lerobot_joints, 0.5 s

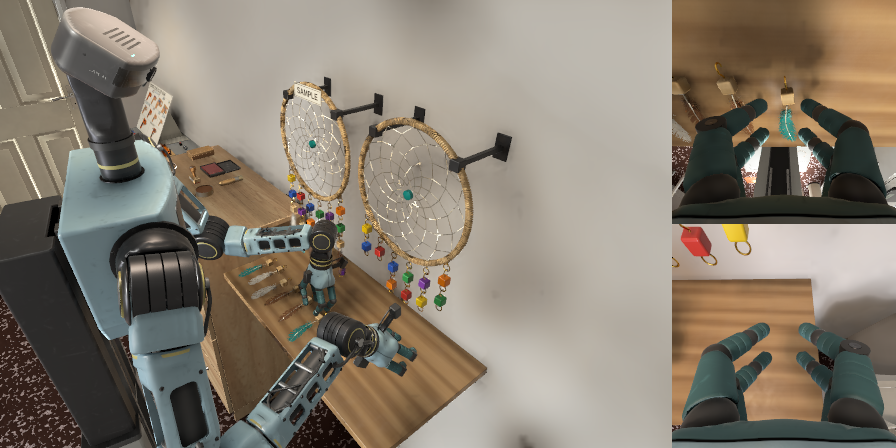R joints -11 34 -11 125 17 -59 108, 483 -232 160, 70 13 -70, 19 -98 0, 29, tips 19 -22 131, 19 23 131, -19 22 131, -19 -22 131. L joints 21 4 -33 85 21 -105 135, 419 73 63, -14 -3 -99, 19 -98 0, 34, tips 19 25 131, 19 -25 131, -19 -25 131, -19 25 131. Torso joints 867. Base. Camera 100 -715 874, 37 76 -54, 90 -44 -1
{"right_j1.pos": -11.5, "right_j2.pos": 33.6, "right_j3.pos": -10.6, "right_j4.pos": 124.6, "right_j5.pos": 17.3, "right_j6.pos": -59.2, "right_j7.pos": 108.3, "right_grip.pos": 26, "right_thumb_x.pos": 18.8, "right_thumb_y.pos": -22.3, "right_thumb_z.pos": 131.1, "right_index_x.pos": 18.6, "right_index_y.pos": 23.0, "right_index_z.pos": 130.9, "right_middle_x.pos": -18.6, "right_middle_y.pos": 22.3, "right_middle_z.pos": 131.0, "right_ring_x.pos": -18.6, "right_ring_y.pos": -22.3, "right_ring_z.pos": 131.1, "left_j1.pos": 20.6, "left_j2.pos": 4.1, "left_j3.pos": -33.1, "left_j4.pos": 84.8, "left_j5.pos": 20.7, "left_j6.pos": -105.5, "left_j7.pos": 135.2, "left_grip.pos": 30, "left_thumb_x.pos": 18.8, "left_thumb_y.pos": 24.8, "left_thumb_z.pos": 131.3, "left_index_x.pos": 18.6, "left_index_y.pos": -25.0, "left_index_z.pos": 130.9, "left_middle_x.pos": -18.6, "left_middle_y.pos": -25.2, "left_middle_z.pos": 130.9, "left_ring_x.pos": -18.6, "left_ring_y.pos": 24.9, "left_ring_z.pos": 130.9, "t1.pos": 866.7, "forward.pos": 0.0, "left.pos": 0.0, "turn_left.pos": 0.0}

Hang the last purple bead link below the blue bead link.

{"right_j1.pos": -11.4, "right_j2.pos": 33.6, "right_j3.pos": -10.6, "right_j4.pos": 124.5, "right_j5.pos": 17.3, "right_j6.pos": -59.2, "right_j7.pos": 108.3, "right_grip.pos": 26, "right_thumb_x.pos": 18.8, "right_thumb_y.pos": -22.3, "right_thumb_z.pos": 131.1, "right_index_x.pos": 18.6, "right_index_y.pos": 23.5, "right_index_z.pos": 130.9, "right_middle_x.pos": -18.6, "right_middle_y.pos": 21.7, "right_middle_z.pos": 131.1, "right_ring_x.pos": -18.6, "right_ring_y.pos": -21.8, "right_ring_z.pos": 131.2, "left_j1.pos": 23.2, "left_j2.pos": 2.1, "left_j3.pos": -31.8, "left_j4.pos": 76.9, "left_j5.pos": 16.7, "left_j6.pos": -105.2, "left_j7.pos": 141.7, "left_grip.pos": 30, "left_thumb_x.pos": 18.8, "left_thumb_y.pos": 24.7, "left_thumb_z.pos": 131.4, "left_index_x.pos": 18.6, "left_index_y.pos": -24.6, "left_index_z.pos": 130.8, "left_middle_x.pos": -18.6, "left_middle_y.pos": -25.4, "left_middle_z.pos": 130.9, "left_ring_x.pos": -18.6, "left_ring_y.pos": 24.3, "left_ring_z.pos": 130.8, "t1.pos": 866.6, "forward.pos": 0.1, "left.pos": -0.1, "turn_left.pos": 0.0}
